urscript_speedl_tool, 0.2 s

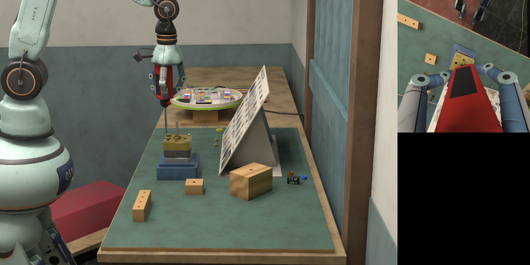R -103 423 1785, -3 100 1, 20 -1 98, 38, tips 0 -27 144, 34 11 146, -10 16 144. Base. Camera 693, -1 29 96, 100 2 0

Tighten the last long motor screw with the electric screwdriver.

speedl(in_tool([-0.013, -0.101, 0.000, 0.00, -0.02, 0.51]), a=5)
rq_move(212)
set_thumb([0.000, 0.000, 0.000])
set_index([0.000, 0.000, 0.000])
set_middle([0.000, 0.000, 0.000])
set_base([0.000, 0.000, 0.00])
